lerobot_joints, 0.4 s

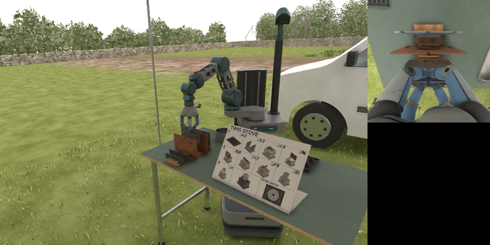R joints 83 -36 19 102 0 58 -54, 342 -446 953, 0 0 -100, 99 11 0, 3, tips 0 -11 156, 11 0 156, 0 11 156, -11 0 156. Torso joints 585. Base. Camera 1747 -310 1479, -94 -12 -32, -11 99 -5
{"j1.pos": 83.0, "j2.pos": -36.1, "j3.pos": 18.9, "j4.pos": 102.5, "j5.pos": 0.2, "j6.pos": 58.4, "j7.pos": -53.6, "grip.pos": 2, "thumb_x.pos": 0.0, "thumb_y.pos": -10.6, "thumb_z.pos": 155.9, "index_x.pos": 10.7, "index_y.pos": 0.0, "index_z.pos": 155.9, "middle_x.pos": 0.0, "middle_y.pos": 11.1, "middle_z.pos": 156.3, "ring_x.pos": -11.1, "ring_y.pos": 0.0, "ring_z.pos": 156.2, "t1.pos": 585.3, "forward.pos": 0.0, "left.pos": 0.0, "turn_left.pos": 0.0}

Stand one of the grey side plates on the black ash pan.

{"j1.pos": 80.6, "j2.pos": -38.8, "j3.pos": 7.5, "j4.pos": 98.7, "j5.pos": 0.6, "j6.pos": 73.7, "j7.pos": -48.9, "grip.pos": 0, "thumb_x.pos": 0.0, "thumb_y.pos": 10.6, "thumb_z.pos": 142.4, "index_x.pos": -20.5, "index_y.pos": 0.0, "index_z.pos": 132.4, "middle_x.pos": 0.0, "middle_y.pos": -21.2, "middle_z.pos": 131.8, "ring_x.pos": 20.7, "ring_y.pos": 0.0, "ring_z.pos": 132.3, "t1.pos": 585.2, "forward.pos": 0.0, "left.pos": 0.0, "turn_left.pos": 0.0}
